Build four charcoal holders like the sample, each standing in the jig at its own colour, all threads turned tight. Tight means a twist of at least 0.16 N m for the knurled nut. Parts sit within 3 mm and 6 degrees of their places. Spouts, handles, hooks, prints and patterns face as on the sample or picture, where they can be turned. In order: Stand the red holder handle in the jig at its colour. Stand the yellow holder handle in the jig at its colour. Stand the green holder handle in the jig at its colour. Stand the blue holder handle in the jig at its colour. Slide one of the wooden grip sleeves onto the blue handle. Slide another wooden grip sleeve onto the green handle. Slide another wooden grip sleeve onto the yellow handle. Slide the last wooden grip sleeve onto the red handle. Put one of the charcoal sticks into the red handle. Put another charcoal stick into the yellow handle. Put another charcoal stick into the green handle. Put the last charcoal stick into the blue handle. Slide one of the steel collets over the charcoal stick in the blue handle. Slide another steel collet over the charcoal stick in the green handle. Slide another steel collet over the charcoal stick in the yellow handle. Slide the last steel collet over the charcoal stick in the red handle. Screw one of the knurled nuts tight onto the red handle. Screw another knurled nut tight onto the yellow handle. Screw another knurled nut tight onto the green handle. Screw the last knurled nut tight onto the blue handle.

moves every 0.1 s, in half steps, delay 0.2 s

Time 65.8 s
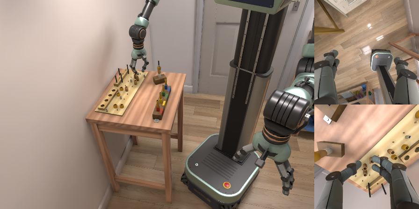C541 R458689545495600497415494448023t500479646i512520647m488520647e502574586 L563650341500600500427500568126t500575645i512426647m488426647e614609400

R472538569500510500500
R484538552501506501500
R493532530503504500500
R500522511
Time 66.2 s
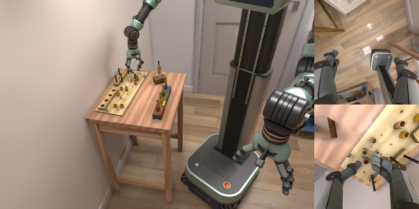C541 R450697561497600497410496456023t500479646i512520647m488520647e503580583 L563650341500600500427500568126t500575645i512426647m488426647e614609400

R501510501
hold
hold
hold
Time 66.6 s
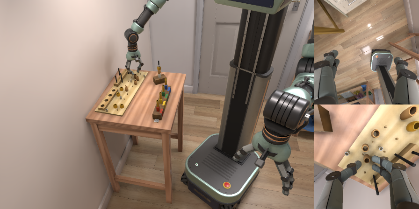C541 R449701563497600498410496457023t500479646i512520647m488520647e505586580 L563650341500600500427500568126t500575645i512426647m488426647e614609400

hold
hold
R503496500
hold
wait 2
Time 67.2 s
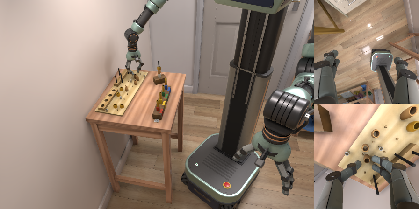C541 R449701563497600499410496457023t500479646i512520647m488520647e505586580 L563650341500600500427500568126t500575645i512426647m488426647e614609400

R503510500
R503524500
R501524501
R503518500
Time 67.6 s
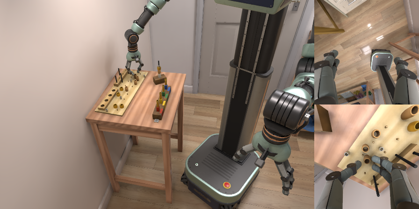C541 R450703563497600498410496457023t500479646i512520647m488520647e505587579 L563650341500600500427500568126t500575645i512426647m488426647e614609400

R503510500
hold
hold
hold
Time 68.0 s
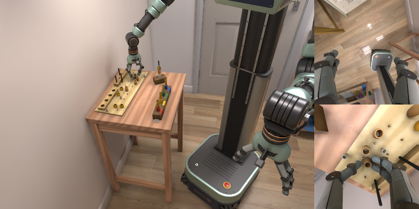C541 R450707563497600499410496457023t500479646i512520647m488520647e506592576 L563650341500600500427500568126t500575645i512426647m488426647e614609400

Rt500505500i500494499m500495500
hold
Rt500505500i500494500m500495500
Rt500505500i500495500m500495500
Rt500505500i500495500m500495500
Rt500501500i500499500m500499500
